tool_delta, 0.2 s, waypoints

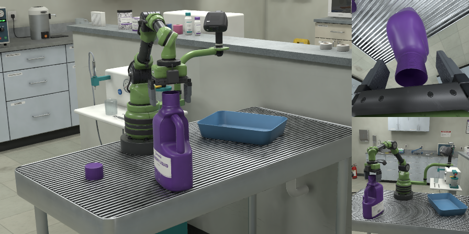R -28 388 1683, 0 100 0, 96 0 27, 94. Camera 649, -1 25 97, 100 3 0

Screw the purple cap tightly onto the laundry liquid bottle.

R509499495500500492500
